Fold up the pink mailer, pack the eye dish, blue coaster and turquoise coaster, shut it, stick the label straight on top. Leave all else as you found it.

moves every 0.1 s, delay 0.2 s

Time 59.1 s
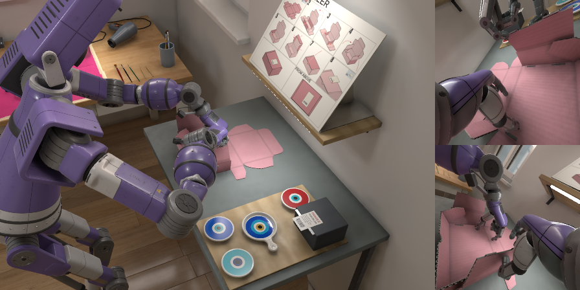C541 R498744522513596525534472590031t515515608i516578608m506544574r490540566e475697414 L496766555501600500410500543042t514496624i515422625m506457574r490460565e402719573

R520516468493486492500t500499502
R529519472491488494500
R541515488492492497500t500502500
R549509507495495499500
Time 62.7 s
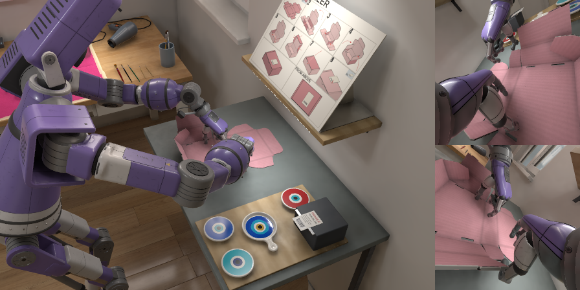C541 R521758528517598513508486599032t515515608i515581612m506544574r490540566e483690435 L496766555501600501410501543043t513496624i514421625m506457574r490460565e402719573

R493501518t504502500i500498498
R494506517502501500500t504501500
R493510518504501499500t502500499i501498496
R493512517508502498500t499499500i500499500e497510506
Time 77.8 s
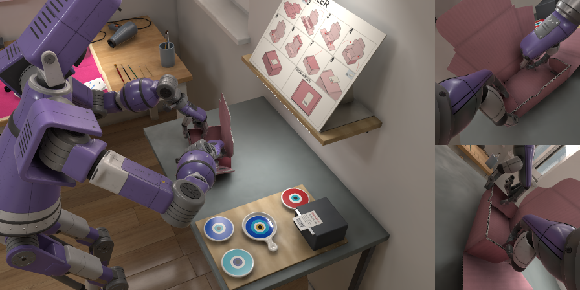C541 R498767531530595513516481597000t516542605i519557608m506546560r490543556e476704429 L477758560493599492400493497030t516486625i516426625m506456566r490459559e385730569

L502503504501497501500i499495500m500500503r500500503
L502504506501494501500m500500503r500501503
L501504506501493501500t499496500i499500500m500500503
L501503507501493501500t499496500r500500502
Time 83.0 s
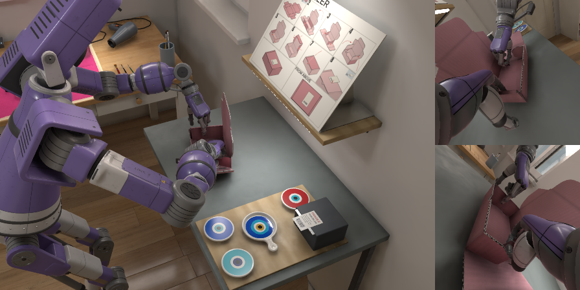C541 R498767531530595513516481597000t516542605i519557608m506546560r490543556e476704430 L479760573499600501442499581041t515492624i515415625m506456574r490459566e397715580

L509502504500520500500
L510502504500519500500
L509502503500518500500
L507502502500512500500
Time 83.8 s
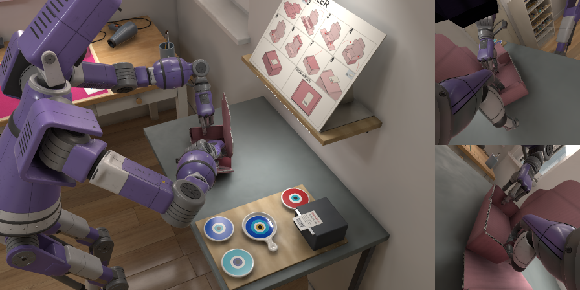C541 R498767531530595513516481597000t516542605i519557608m506546560r490543556e476704430 L483760575500600500477500597041t515492624i515415626m506456574r490459566e414705575

L503501500500501501500t500494500i500506500m500500499r500500499
L505499498500503501500t501487499i501513499m500500497r500500497
L505499497t501479498i502522498
L505501497t501480497i502523497m500500497r500500497
L503502498t501487498i502518497m500500497r500500497
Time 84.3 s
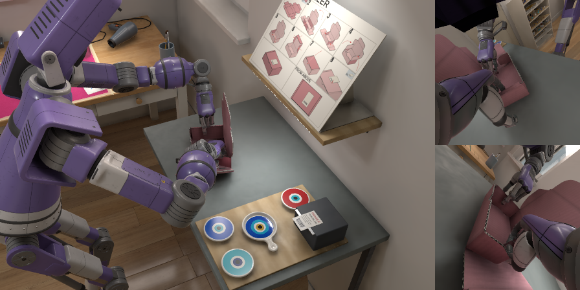C541 R498767531530595513516481597000t516542605i519557608m506546560r490543556e476704429 L484760574499600500479500598025t516479623i515421625m506457572r490459564e416704574

L503501499500501500500t499508502i499500500m500500503r500500503
L502500499t499513503
L503500499500501500500t499507502i499499500
L503502498t500502500i499503500r500500501
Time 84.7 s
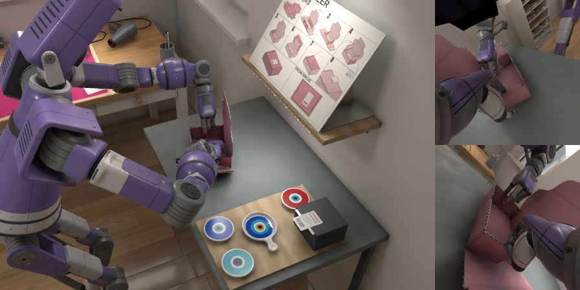C541 R498767531530595513516481597000t516542605i519557608m506546560r490543556e476704430 L485760572500600500480500598020t515476624i515425625m506457573r490460565e417704574

L503502497500501500500t500497500i499500500
L503502497t500492499i500506499m500500499r500500499
L503502497t501485497i502514497m500500497r500500497
L503502497500501500500t502478493i503523494
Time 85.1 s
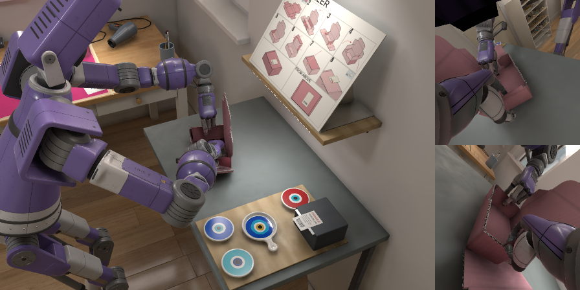C541 R498767531530595513516481597000t516542605i519557608m506546560r490543556e476704430 L485760571500600500481500598019t515475624i515426625m506457574r490459566e417704573

L503502497t502480493i503523494m500500497r500500497
L503501498t502486495i503519494m500500497r500500497
L503501498t502485494i503519493m500500497
L504502496t502482492i503520492m500500497r500500497
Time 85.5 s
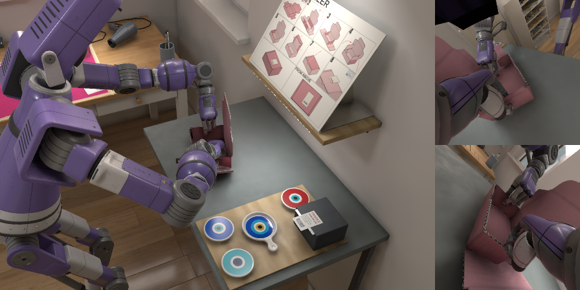C541 R498767531530595513516481597000t516542605i519557608m506546560r490543556e476704429 L486760570500600500482500598000t516462621i517437624m506457570r490459562e417704572

L504503495t501478491i502522492m500500497r500500497
Lm500500497
Lt501476490i502519493m500500497r500499497
L504504497t502475489m500499498
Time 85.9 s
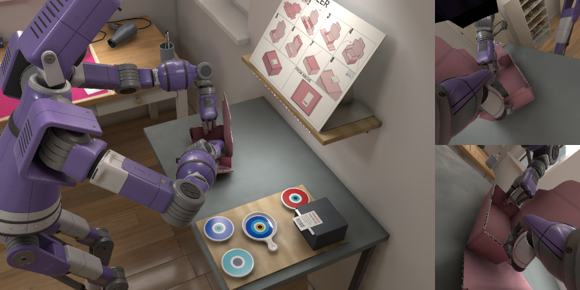C541 R498767531530595513516481597000t516542605i519557608m506546560r490543556e476704430 L486760569500600501482499598000t517463622i516441623m506457566r490459559e418704572

Lm500499498
Lr499499499
Lt502476490m500499499
hold
hold
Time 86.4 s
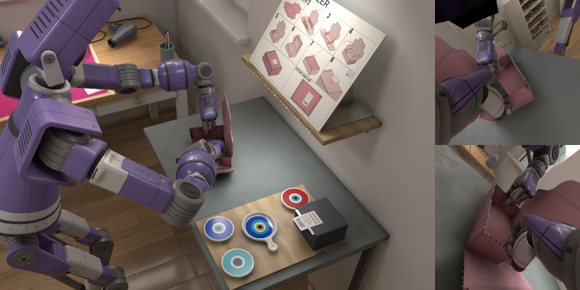C541 R498767531530595513516481597000t516542605i519557608m506546560r490543556e476704429 L486760569500600501482499598000t517463622i516441624m506455563r489458556e418704572

L503505498
L501508500
L500511501t501475489r500499500
L501514500
L501516499500500501500
L501517499t502479491i504520491
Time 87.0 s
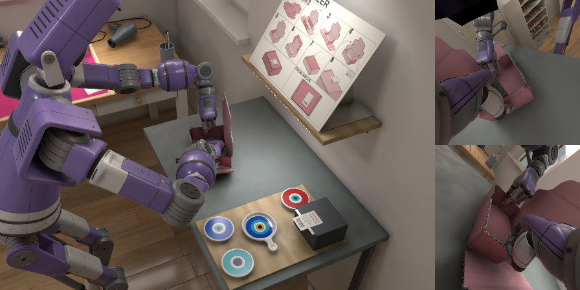C541 R498767530530595513516481597000t516542605i519556608m506546560r490543556e476704429 L486761570501600500482500598000t516461621i516441624m506455563r489457556e418704572

L501518499
hold
L499518500
L499517500
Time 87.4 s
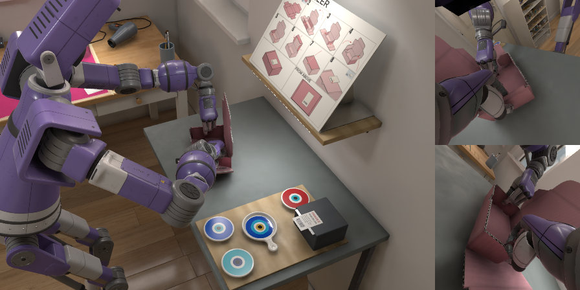C541 R498767530530595513516481597000t516542605i519556608m506546560r490543556e476704429 L487761569501600500482500598000t517462622i519443623m506455563r489457556e419704571

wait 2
L499517500t500484494i500511495
L499519500t500489497i499507498
Lt499493498i498504499
L499516500t500495498i499502500
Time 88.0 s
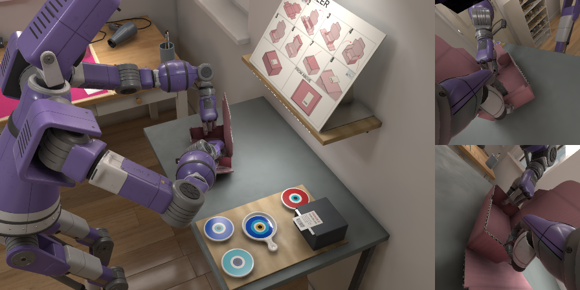C541 R498767530530595513516481597000t516542605i519556608m506546560r490543556e476704429 L487762569501600500482500598000t517462622i518442622m506455563r489457556e419704571

L499517501t500496499i500500501
L498518501t500496500i500499501
L498518502t500497500i500498501
hold
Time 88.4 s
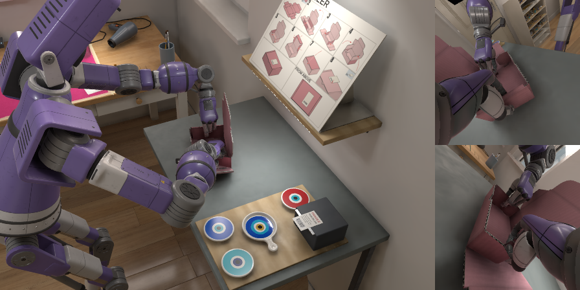C541 R498767530530595513516481597000t516542605i519556608m506546560r490543556e476704429 L487763569501600501483500598003t516466623i517440624m506455559r489457556e419704571

Lt500496499i500499500m500500505
Lt500497499m500500506r500501501
Li499499500
Lm500500507
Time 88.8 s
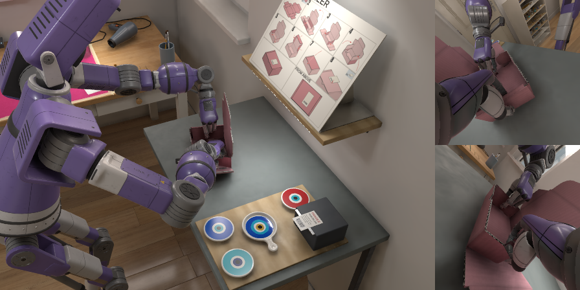C541 R498767530530595513516481597000t516542605i519556608m506546560r490543556e476704429 L487764569502600501483499598006t516467624i516438624m506455558r489457556e419704571

Lt500496499i500501500r500500501
Lt499496499
hold
Lt500492498i501505499m500501508r501501501
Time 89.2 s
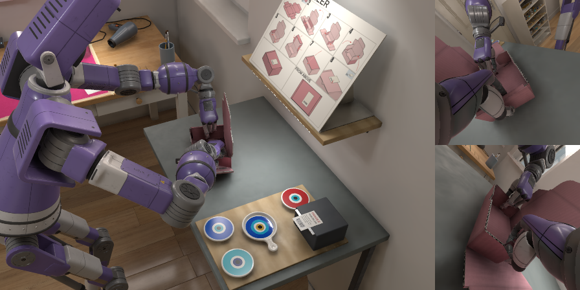C541 R498767530530595513516481597000t516542605i519556608m506546560r490543556e476704430 L487764569502600501483499598006t516467624i516437624m507455558r489457557e419704571

L497518503t501483494i502514495
L497520503t502473489i503523490m500500507
Lt503472488i504523490m499500506r500499499
L497520503m499500505
